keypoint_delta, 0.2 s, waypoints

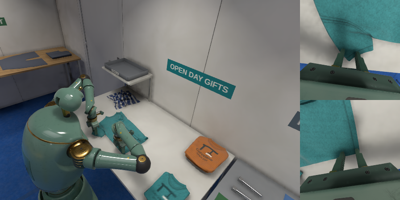R -144 971 798, 5 100 3, 64 -1 -77, 32. L -371 971 961, 1 100 1, 62 0 -79, 32. Base. Camera 997, 3 56 83, 100 -5 0

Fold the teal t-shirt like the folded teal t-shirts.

R499503499 L499503499500500499500501499 B500500500
